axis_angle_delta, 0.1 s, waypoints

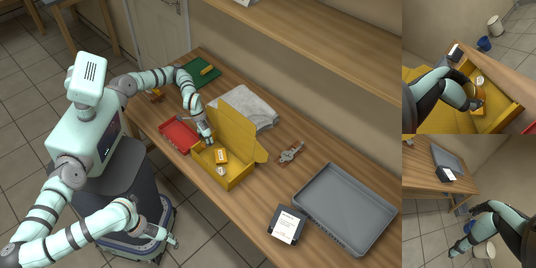R 447 -340 285, -1 0 -100, 100 0 -1, 81, tips 13 -10 103, 18 89 104, 3 90 105. L 452 174 143, -1 0 -100, -80 60 1, 33, tips 14 -14 104, 18 -59 105, 4 -60 105. Base. Camera 702 -630 1269, -19 59 -78, 96 26 -4

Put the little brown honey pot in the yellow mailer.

right position: -0.2 0.1 0.1; rotation: 0.00 -1.00 0.00 0.3
left position: 1.1 -1.7 0.0; rotation: -0.06 -0.22 -0.97 1.6; gripper: 1.9; thumb: 0.1 -1.1 -0.2; index: 0.0 0.7 -0.1; middle: 0.0 0.4 -0.1
base: 0.0 0.0 0.0
